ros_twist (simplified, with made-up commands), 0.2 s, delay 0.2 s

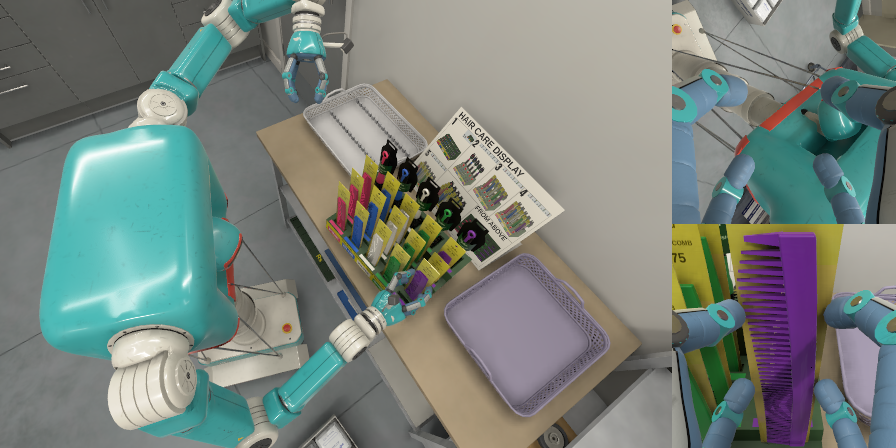R 549 -172 206, 90 42 -8, 25 -66 -71, 61, tips 0 -37 122, 38 0 123, 0 37 123, -36 0 123. L 366 234 460, -17 -69 -71, 56 -66 50, 60, tips 0 37 123, 36 0 123, 0 -37 123, -36 0 123. Base. Camera 276 -353 981, 14 44 -89, 97 -23 4

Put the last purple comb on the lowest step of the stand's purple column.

right_twist: {linear: {x: 0.000, y: 0.003, z: -0.010}, angular: {x: -0.02, y: 0.11, z: 0.00}}
right_gripper: {position: 0.046}
right_thumb: {thumb_x: 0.000, thumb_y: 0.000, thumb_z: 0.000}
right_index: {index_x: 0.000, index_y: 0.000, index_z: 0.000}
right_middle: {middle_x: 0.000, middle_y: 0.000, middle_z: 0.000}
right_ring: {ring_x: 0.000, ring_y: 0.000, ring_z: 0.000}
left_twist: {linear: {x: 0.000, y: 0.000, z: 0.000}, angular: {x: 0.00, y: 0.00, z: 0.00}}
left_gripper: {position: 0.060}
left_thumb: {thumb_x: 0.000, thumb_y: 0.000, thumb_z: 0.000}
left_index: {index_x: 0.000, index_y: 0.000, index_z: 0.000}
left_middle: {middle_x: 0.000, middle_y: 0.000, middle_z: 0.000}
left_ring: {ring_x: 0.000, ring_y: 0.000, ring_z: 0.000}
cmd_vel: {linear: {x: 0.000, y: 0.000}, angular: {z: 0.00}}
